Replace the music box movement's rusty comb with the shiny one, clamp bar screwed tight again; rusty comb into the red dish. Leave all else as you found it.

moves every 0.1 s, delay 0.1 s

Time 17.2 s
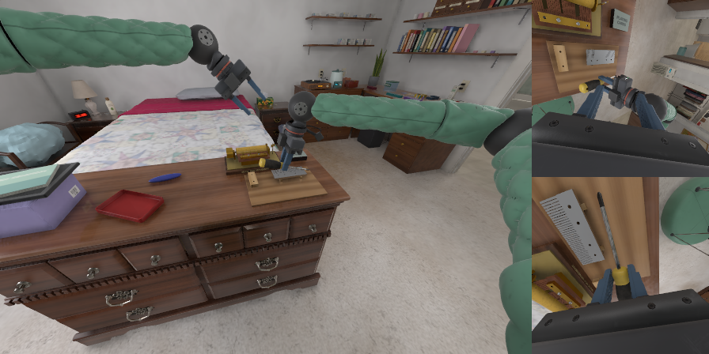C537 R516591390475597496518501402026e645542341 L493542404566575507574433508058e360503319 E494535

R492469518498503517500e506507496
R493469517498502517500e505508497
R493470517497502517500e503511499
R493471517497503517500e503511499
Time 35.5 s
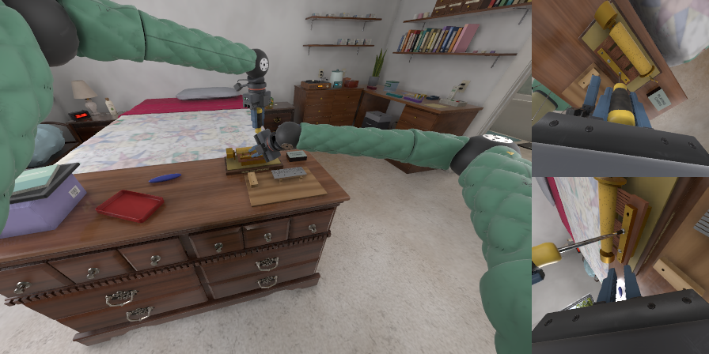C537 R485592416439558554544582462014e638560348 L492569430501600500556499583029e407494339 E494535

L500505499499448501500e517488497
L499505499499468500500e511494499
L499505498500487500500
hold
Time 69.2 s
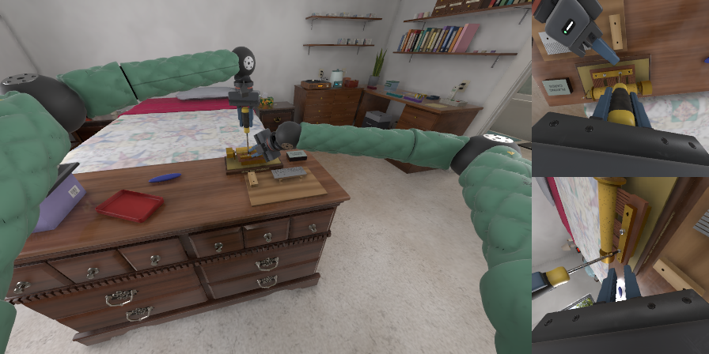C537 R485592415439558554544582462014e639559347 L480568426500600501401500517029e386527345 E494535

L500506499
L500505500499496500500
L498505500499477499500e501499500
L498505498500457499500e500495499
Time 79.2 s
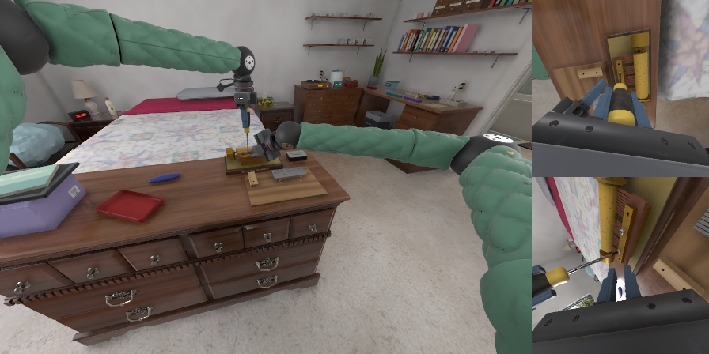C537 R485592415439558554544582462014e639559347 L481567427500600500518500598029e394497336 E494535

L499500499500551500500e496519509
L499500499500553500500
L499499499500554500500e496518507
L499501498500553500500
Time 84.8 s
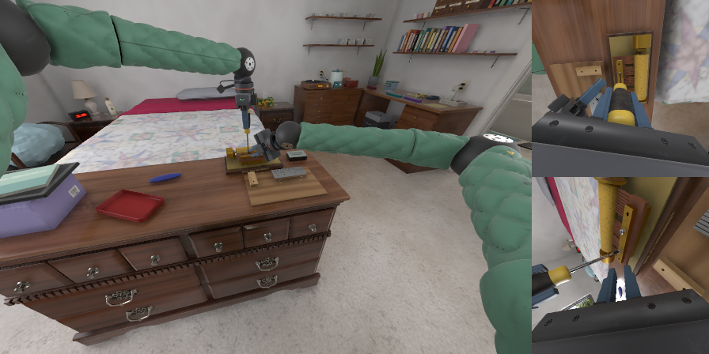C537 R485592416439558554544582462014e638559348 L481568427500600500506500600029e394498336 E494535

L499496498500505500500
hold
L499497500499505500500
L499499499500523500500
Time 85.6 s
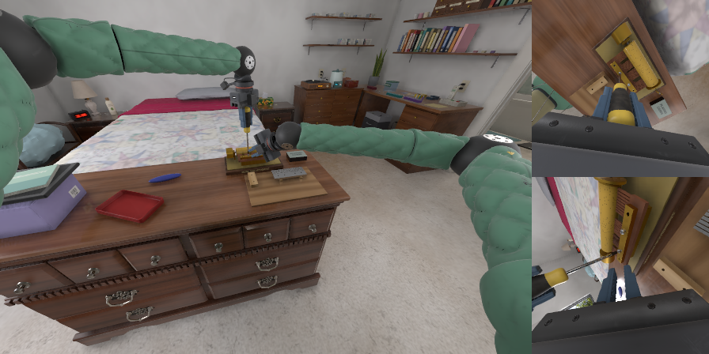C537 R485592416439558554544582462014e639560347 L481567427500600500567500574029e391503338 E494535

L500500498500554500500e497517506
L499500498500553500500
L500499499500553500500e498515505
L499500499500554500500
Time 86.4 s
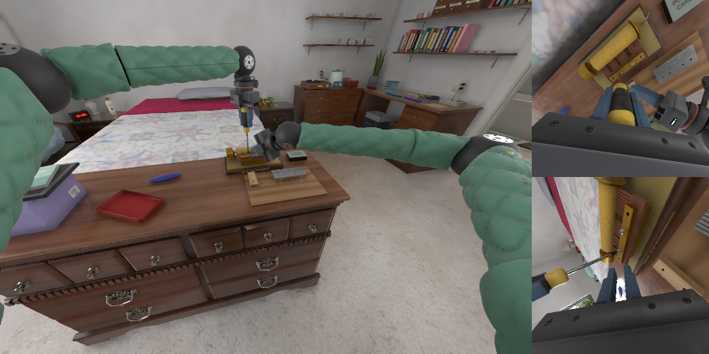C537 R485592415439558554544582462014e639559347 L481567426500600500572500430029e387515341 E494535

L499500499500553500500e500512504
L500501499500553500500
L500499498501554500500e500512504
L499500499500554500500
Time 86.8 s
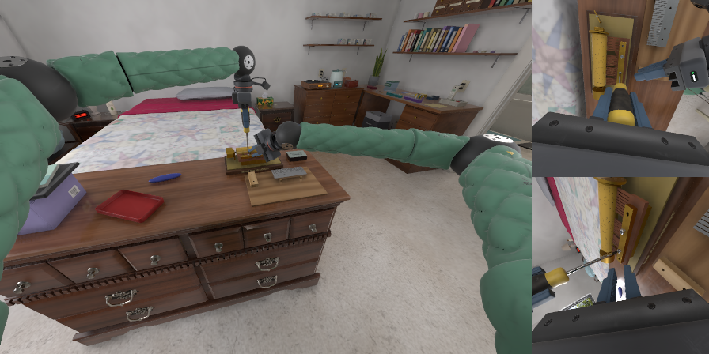C537 R485592415439558554544582462014e639559347 L481567426500600500500500400029e387520343 E494535

L499499499500554500500e501511504
L500500500500554500500
L500500499500553500500e501510503
L499501499500552500500
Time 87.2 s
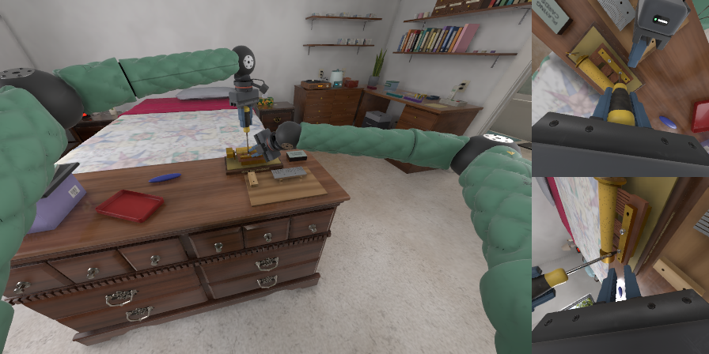C537 R485592415439558554544582462014e639559347 L480567426500600500428500431029e386525344 E494535

L499499498501553500500e501508503
L500500499500554500500
L500500499500549500500e503509504
L500505500500531500500
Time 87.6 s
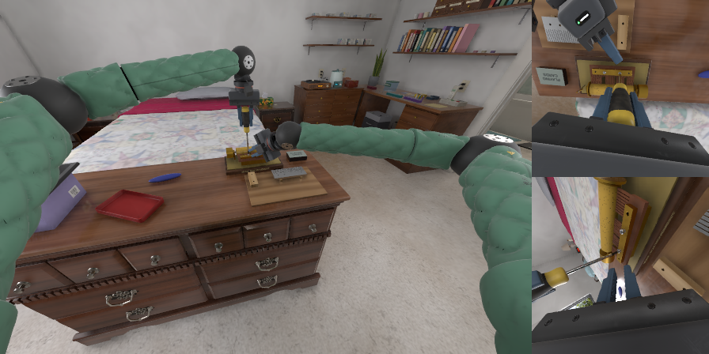C537 R485592415439558554544582462014e639559347 L481567426500600500400500503029e386528345 E494535

L499507499
L498506499500502499500
L498505499500496499500
L500505500499477500500
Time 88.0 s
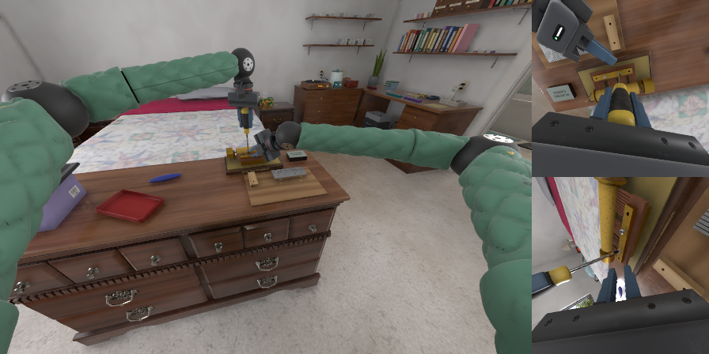C537 R485592416439558554544582462014e639560348 L480568427501600500402501521029e385530345 E494535

L501505500499457501500e504496500
L500505498500448500500e502492499
L500505497501445500500e499495498
L499505499500446500500e502496500
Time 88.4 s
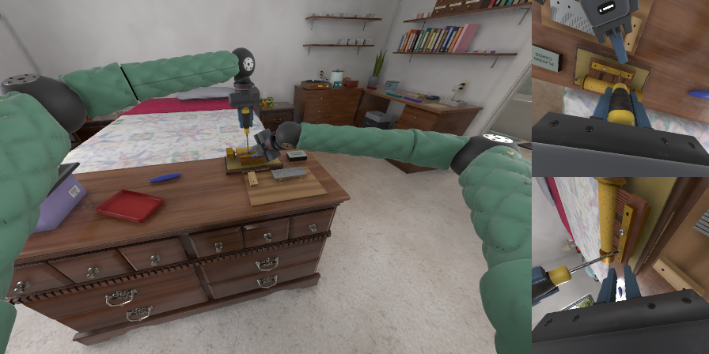C537 R485592416439558554544582462014e639560348 L480568427500600500408500460029e386527345 E494535

L500505499500445500500e503495500
L500505499500445500500e502495499
L500505499500444500500e502494499
L500505499500445500500e502494499
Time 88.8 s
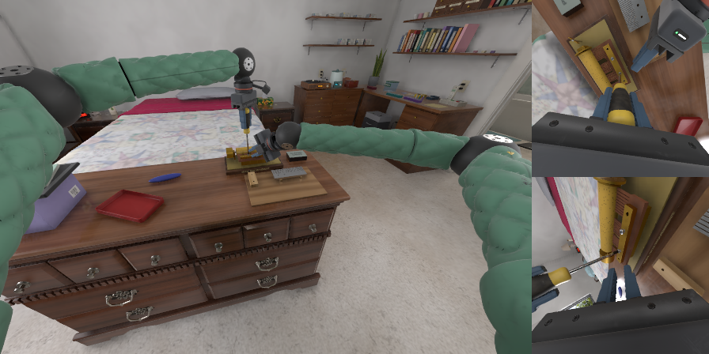C537 R485592416439558554544582462014e639560348 L480568427500600500465500406029e386524344 E494535

L499505499500444500500e502494499
L499505499500444500500e502494499
L499505499500445500500e503493499
L500505499500444501500e505491499
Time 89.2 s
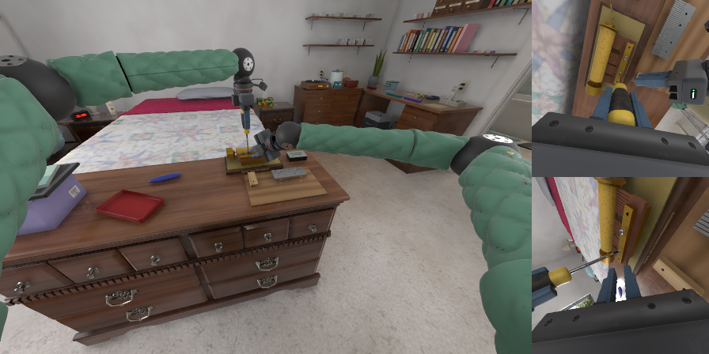C537 R485592416439558554544582462014e639560348 L480568426501600500544499410029e386520343 E494535

L500505499500445501500e505491499
L500505499500445501500e505491499
L499505499500445500500e505491499
L499505499500444500500e506491499
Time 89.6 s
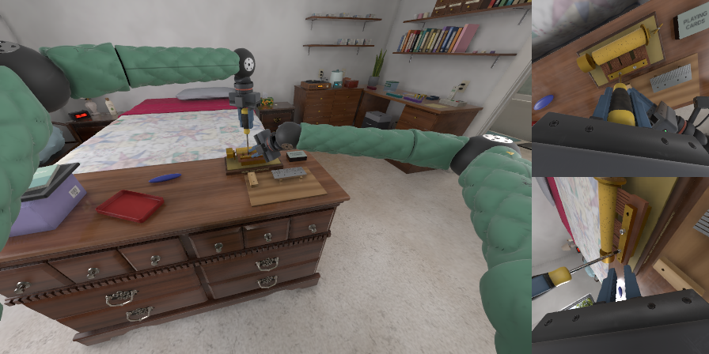C537 R485592416439558554544582462014e639560348 L481568427500600500595500470029e388515341 E494535

L500505499500445501500e507491499
L500505499500446501500e507490499
L499505499500445500500e507489498
L499505499500444500500e507489498
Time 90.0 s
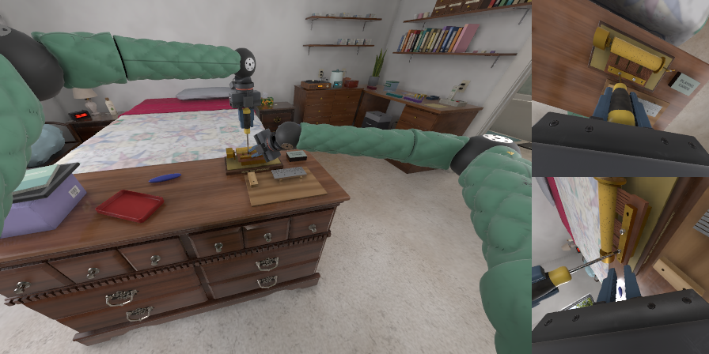C537 R485592416439558554544582462014e638560348 L481568427500600500588500548029e389509340 E494535

L498505499500444500500e508489498
L498505500499444500500e509488498
L498505500499449500500e509489498
L500505498500467501500
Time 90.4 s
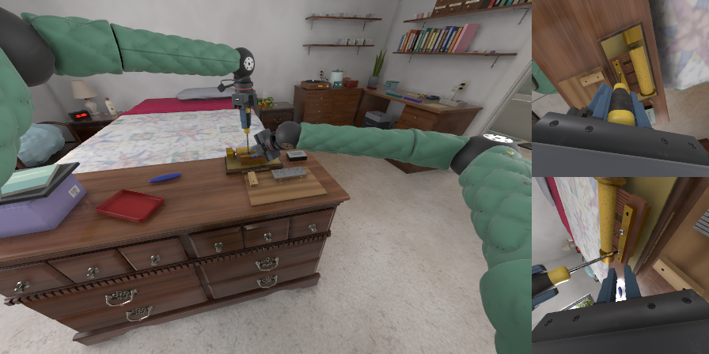C537 R485592416439558554544582462014e639560348 L481568427501600500526500597029e392502338 E494535

L500505498500487501500
hold
hold
L499500498500502500500
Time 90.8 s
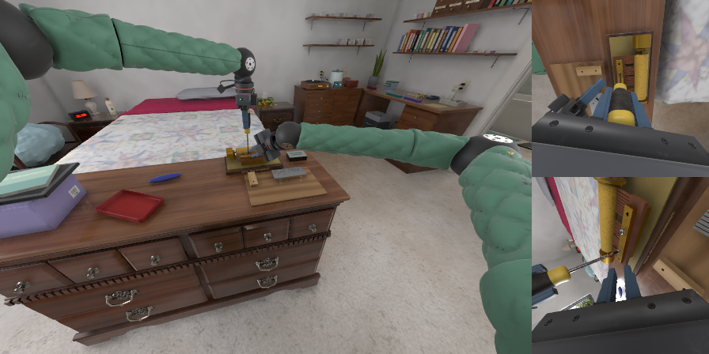C537 R485592416439558554544582462014e638560348 L481568427500600500507500600029e393499337 E494535

L499496498500504500500
L499496498500503500500
L499497498500505500500
L499499499500523500500
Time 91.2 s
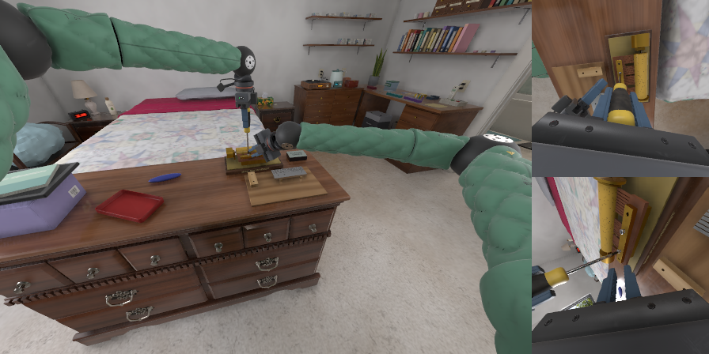C537 R485592415439558554544582462014e639559347 L481567426500600500512500599029e393499336 E494535

L499500499500542500500e497515507
L499500499500551500500
L500499498500553500500e496518507
L500501499500553500500e498517507
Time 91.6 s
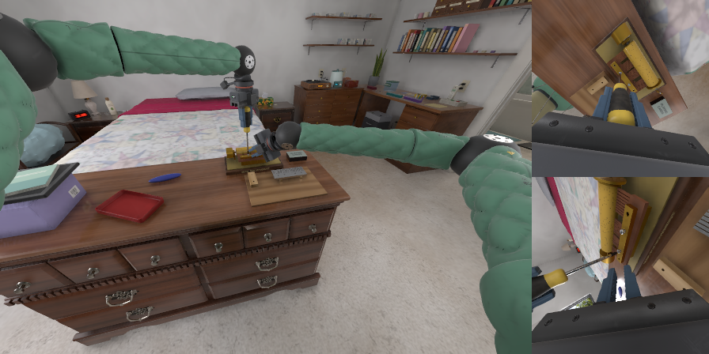C537 R485592416439558554544582462014e639559347 L481567426500600500567500574029e391504338 E494535

L500500498500554500500
L499500498500553500500e498515506
L498500499500554500500
L499500499500553500500e499516506
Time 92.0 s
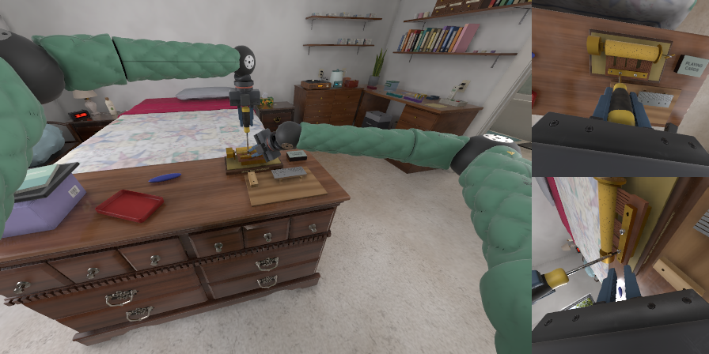C537 R485592415439558554544582462014e639559347 L481567426500600500600500503029e389510340 E494535

L499501499500554500500
L499500499500553500500e500513505
L499500499500553500500
L500499499500553500500e501512505
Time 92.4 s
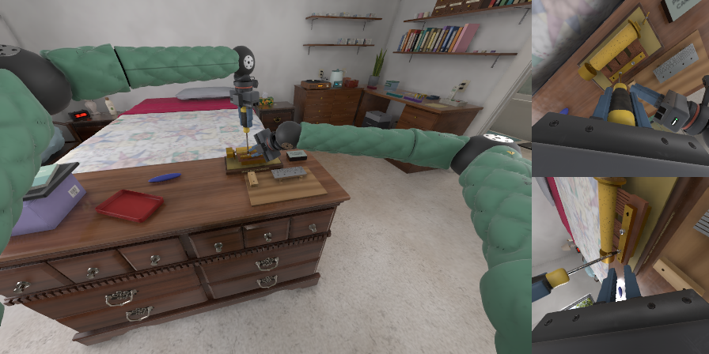C537 R485592415439558554544582462014e639559347 L480567426500600500571500430029e387516341 E494535

L499501499500553500500
L500499499500554500500e500513504
L499500499500553500500
L500500499500554500500e502510504
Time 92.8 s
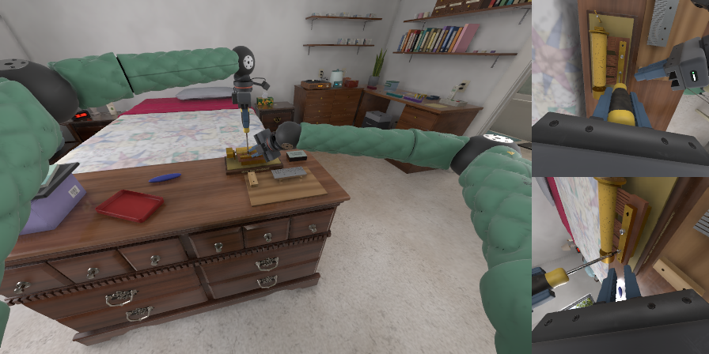C537 R485592415439558554544582462014e639560347 L480567426500600500500500400029e386521343 E494535

L499500499501553500500
L499499498501553500500e500510503
L499500499500554500500
L500500500500554500500e502509503
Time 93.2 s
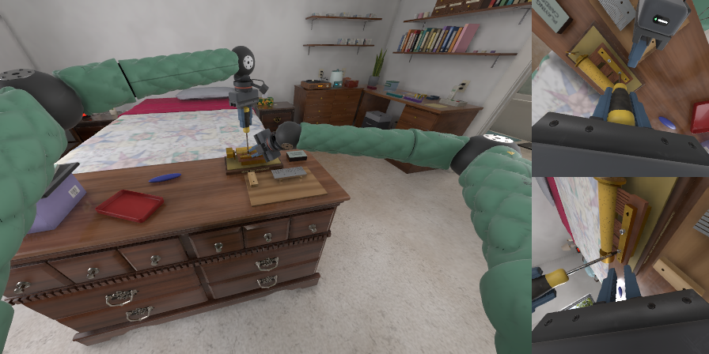C537 R485592415439558554544582462014e639559347 L480567426500600500428500431029e386525344 E494535

L500500500500553500500
L500499499500554500500e503510504
L500501499500550500500
L500505499500531500500
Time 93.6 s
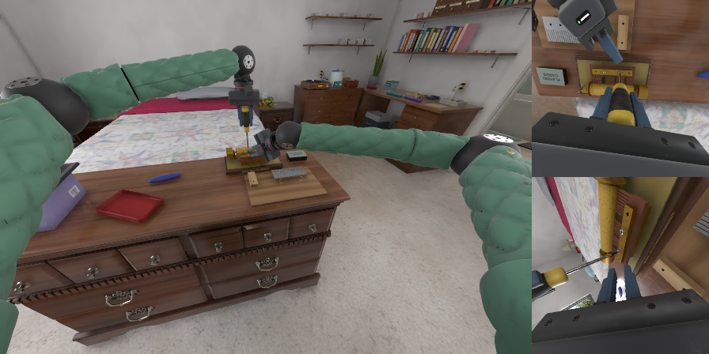C537 R485592415439558554544582462014e639559347 L480567427500600500400500504029e386529345 E494535

L500508499
L498506499500502499500
L498505499500497499500e499502500
L499505498500478500500e501498500
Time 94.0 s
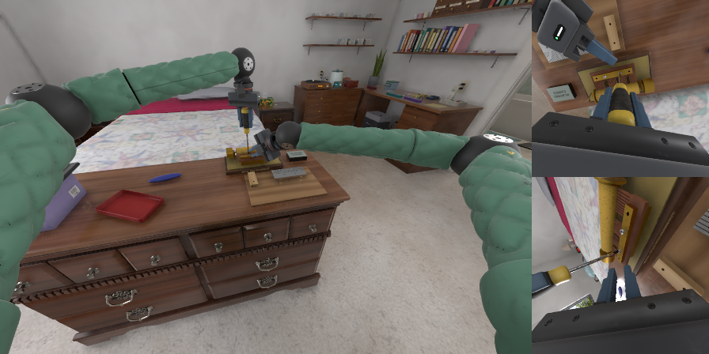C537 R485592416439558554544582462014e639559348 L480568427501600500402501521029e386531346 E494535

L501505498500457501500e503496500
L500505498500448500500e502496500
L500505500499446500500e503496500
L499505498500446499500e502497501
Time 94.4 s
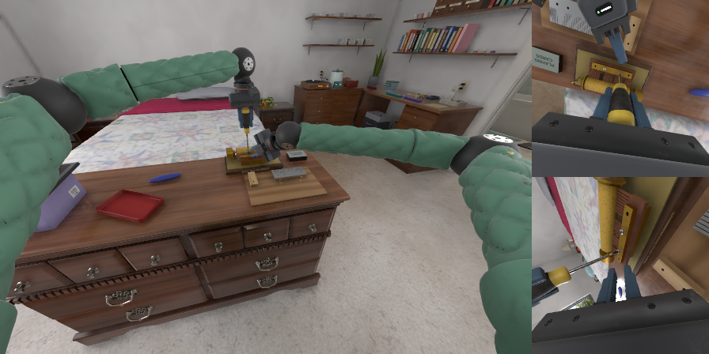C537 R485592416439558554544582462014e639560348 L480568427500600500408500462029e385528345 E494535

L500505499500446500500e501495499
L500505499500446500500e502495499
L500505499500445500500e502495499
L500505499500447500500e502495499
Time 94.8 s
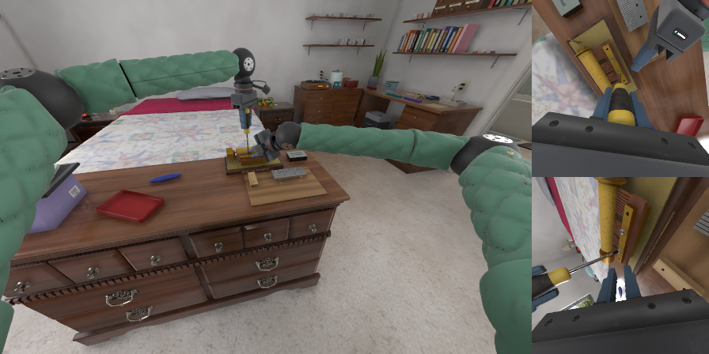C537 R485592416439558554544582462014e639559348 L480568426500600500463500407029e386525344 E494535

L500505499500446500500e502494499
L499505499500447500500e502494499
L499505499500446500500e503493499
L499505499500446500500e503493499
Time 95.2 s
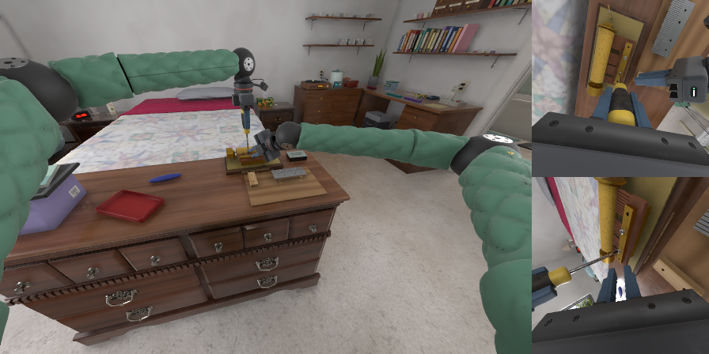C537 R485592416439558554544582462014e638560348 L480568426500600500540500409029e386521343 E494535

L499505499500447500500e503493499
L499505499500446500500e504492499
L500505499500445501500e506491499
L500505499500446501500e506491499
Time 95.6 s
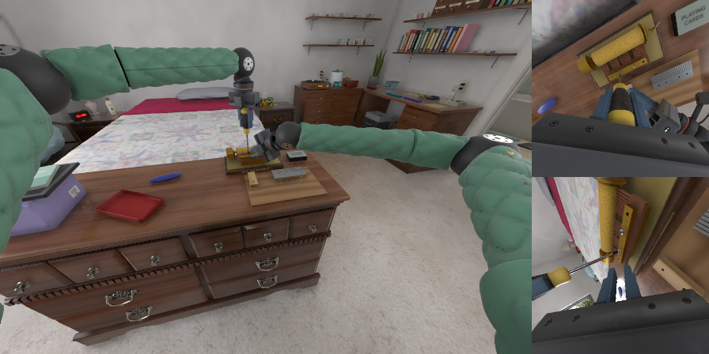C537 R485592416439558554544582462014e639560348 L481568427500600500596500474029e388514341 E494535

L499505499500449500500e505492499
L499505499500467500500
hold
hold
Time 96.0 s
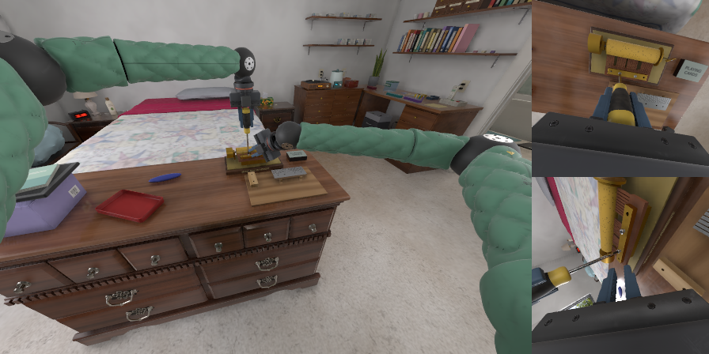C537 R485592416439558554544582462014e639559348 L481568427500600500598500521029e389511340 E494535

hold
R501488498499500501538
R504477498497501501500
R510475497491503502500
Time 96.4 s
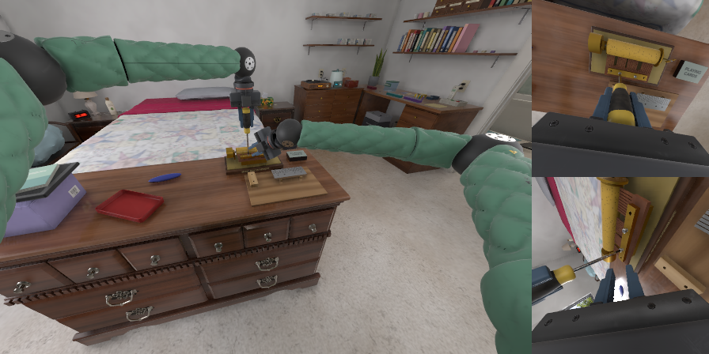C537 R486589415438558553543582461031e639559347 L481568426500600500598500521029e389511340 E494535

R515478496486504503500e508480493
R519480495483504503500e509483492
R520481495482504503500
R519482495482504503500
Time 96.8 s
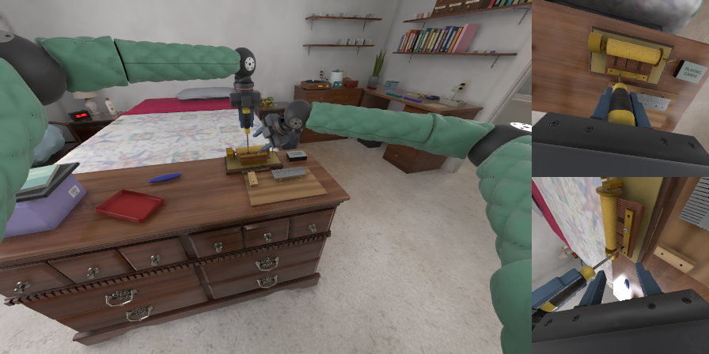C537 R493579414439566543537573442052e643551344 L481568427500600500598500521029e389511340 E494535

R519483495482504503500 L499503499
R519482495482504503500 L499493499
R519482495482505503500 L500482498500499498500
R519481494483505504500 L507475492501500492500
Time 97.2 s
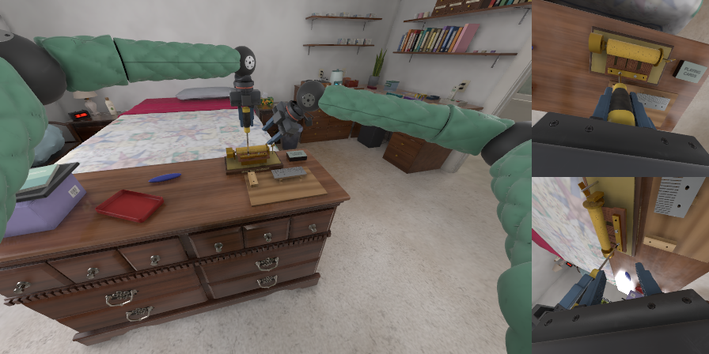C537 R502571412437573528529555422052e647549340 L481566426500600500598500521029e389511340 E494535

R520481494483504504500e507496494 L516478486502502487500e486502494
R519481494482504503500 L522489482503503484500
R519480495482504503500 L524496481503503482500
R518482495482504503500 L523502480503502481500
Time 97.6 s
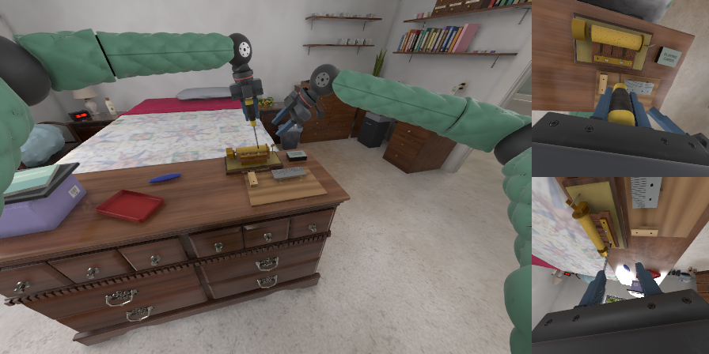C537 R510563410435575513521534408052e650547337 L489559421520598503596480518029e383511338 E494535

R518482494482505503500 L523502480503502481500
R518481494483505503500 L523501480503503481500e480526498
R516483494484504503500 L523501480503503481500e482525498
R507492496488502503500 L522501480503503481500
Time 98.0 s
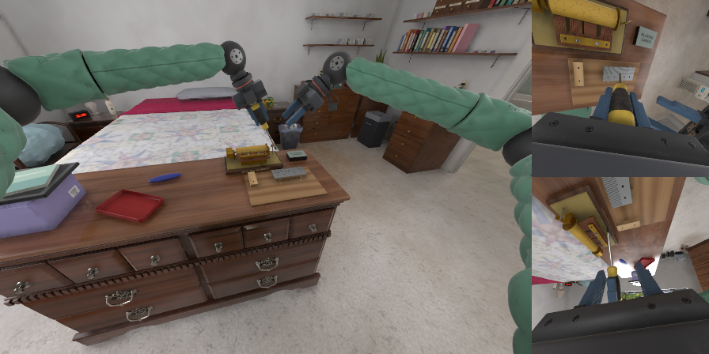C537 R519555408431573498513510401052e653546335 L499559413546589506588454513029e373520336 E494535

R498501497493501502500 L520501483502503483500
R495504498497501500500 L516501486502502486500
L511500490501501490500
L506499494
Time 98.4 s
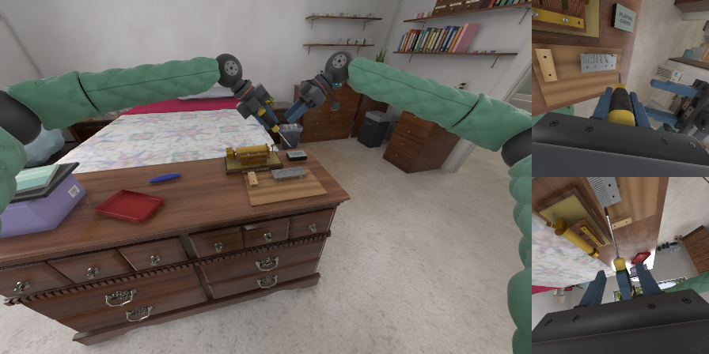C537 R519554407430571493510500401052e653547335 L507559406565576507576435508029e367531335 E494535

hold
hold
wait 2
L500500498
R496504498 L499501497501500499500
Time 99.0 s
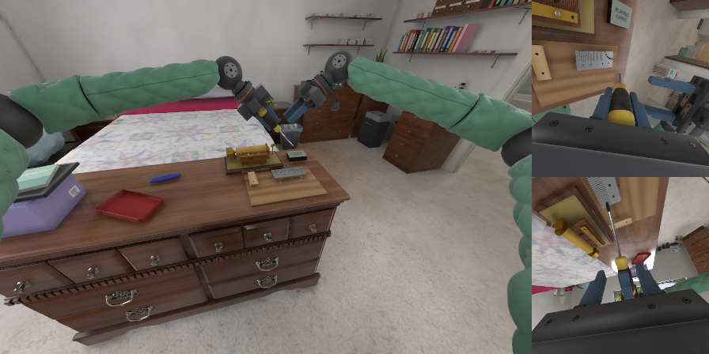C537 R519554407430571493511500401052e653547335 L508559406566574507574433508029e366533335 E494535

R489511497500500501500e495503505
R484516496e493505507 L498500499
R482517496e492506508
R484515496e493505507
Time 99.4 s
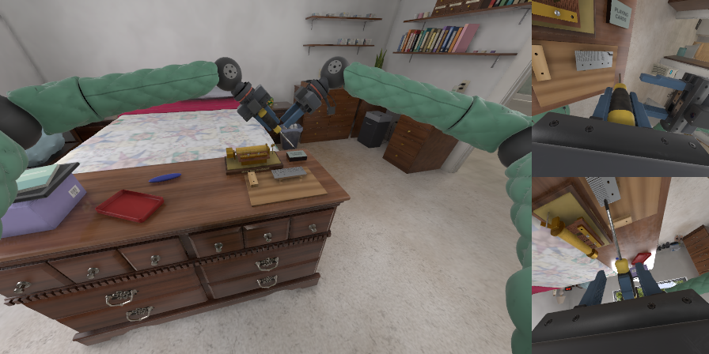C537 R515558407429570493511500401052e652548336 L508559405567574508573433508029e365533335 E494535

R488511498500500500500e494504506
R492507498
hold
hold
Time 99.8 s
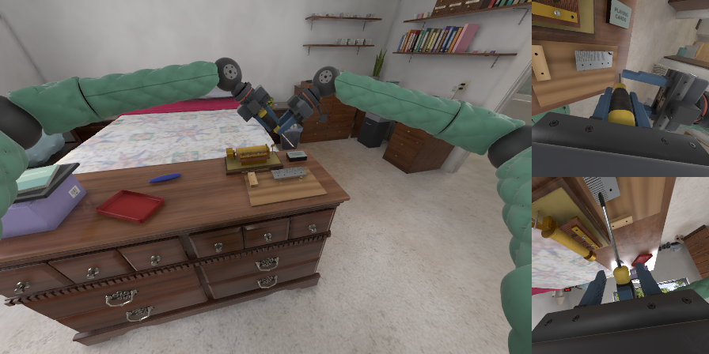C537 R510564406429570492511500401052e649550338 L508560405567574508574433508029e365533335 E494535

R499500499500500500460
R499500499500500500460
R500500499500500500460
R500500499500500500460
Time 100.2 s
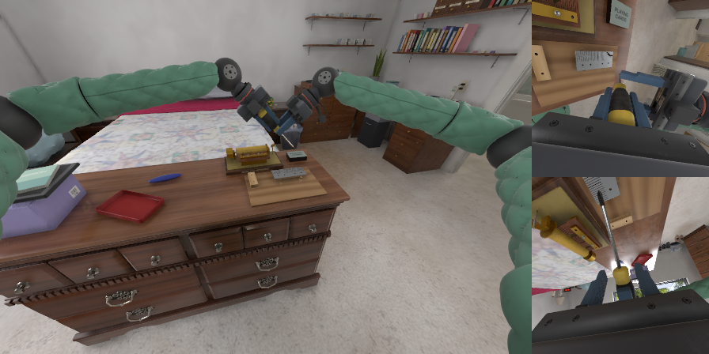C537 R510564406429570492511500401038e649550339 L508560405567574508574433508029e365533335 E494535

R499500499500500500472
hold
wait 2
L500500499500501500529
hold
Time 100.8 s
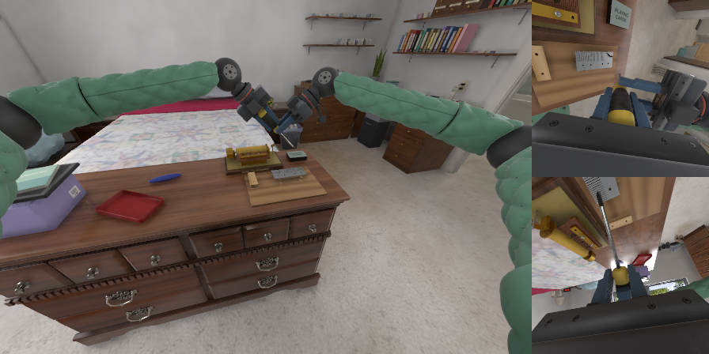C537 R510564406429570492511500401026e649550339 L508560405567574508574433508029e365533335 E494535

hold
hold
hold
R500500499
L495495498
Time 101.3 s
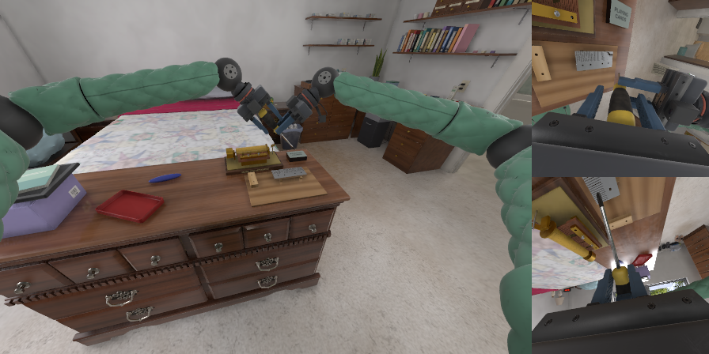C537 R510564406429570492511500401026e649550339 L508560405567574507574433507058e366534335 E494535

L488487498
L478476497e489493490
L470468496e485490486
R500502497500500498500 L467466496500502501478e486491487
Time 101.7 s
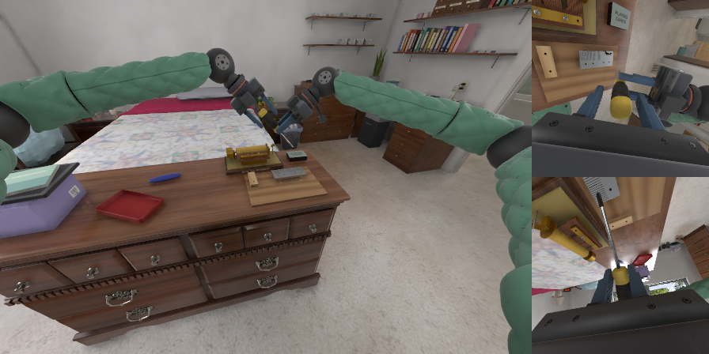C537 R510564406429570492511500401026e649550338 L502552405567574507574433507058e363531332 E494535

R501506493501499495500 L469471498502505503500
R503512489502498491500 L478487502503509505500
R505517485503498487500 L489503505504513506500
R506520482503498484500e495484502 L497514507505516507500
